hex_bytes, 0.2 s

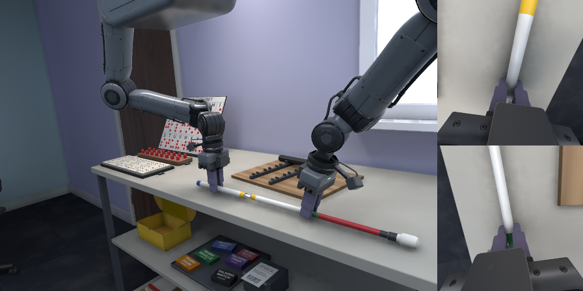R 196 339 711, -20 96 20, 70 0 71, 14. L -36 339 939, 0 100 0, -70 0 -71, 16. Base. Camera 358, -2 21 98, 100 8 0

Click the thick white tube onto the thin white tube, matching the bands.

800800800800800800FFF8327FC7F7800800800FFF800800800
